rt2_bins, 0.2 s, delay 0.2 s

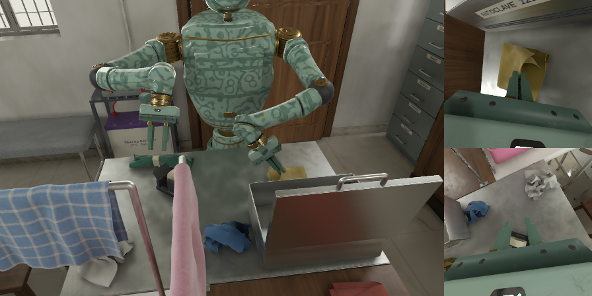R 586 -236 238, 57 -11 -81, -14 -99 4, 30. L 506 165 56, 24 61 -76, 1 -78 -62, 3. Base. Camera 1332 -43 769, -81 0 -59, 2 100 -3

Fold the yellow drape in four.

0 128 128 128 128 128 128 184 128 128 128 128 128 128 247 128 128 128
